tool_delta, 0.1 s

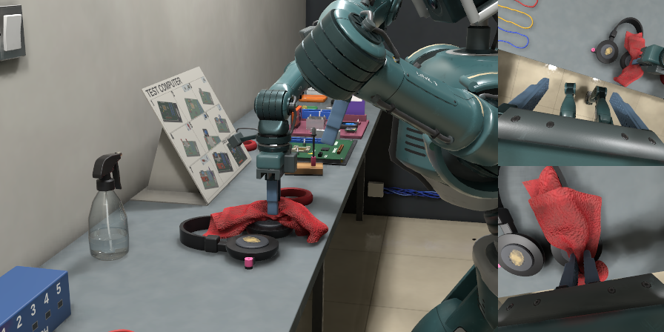R 47 455 1382, 0 100 -1, 24 1 97, 11. L 132 241 1135, -30 95 5, 17 0 98, 110. Base. Camera 510, 0 26 97, 100 1 0

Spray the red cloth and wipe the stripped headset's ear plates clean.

R517499503499500500495 L501500500 B500500500
